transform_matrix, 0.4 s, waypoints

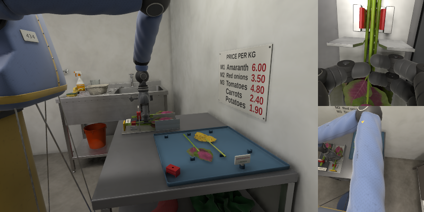R 563 197 46, 1 -6 -100, -7 100 -6, 0, tips 0 -12 158, 15 8 160, -15 7 160. Base. Camera 614 -782 368, 3 97 -23, 100 -4 -6
matrix: -0.997 -0.071 0.011 0.563 -0.072 0.995 -0.062 0.197 -0.007 -0.063 -0.998 0.046; gripper: 0.000; thumb: 0.000 -0.012 0.158; index: 0.015 0.008 0.160; middle: -0.015 0.007 0.160
base: 0.000 0.000 0.000

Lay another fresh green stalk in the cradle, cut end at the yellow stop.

matrix: -0.997 -0.072 0.011 0.563 -0.072 0.996 -0.061 0.197 -0.007 -0.062 -0.998 0.044; thumb: 0.000 -0.011 0.159; index: 0.015 0.006 0.159; middle: -0.015 0.006 0.159
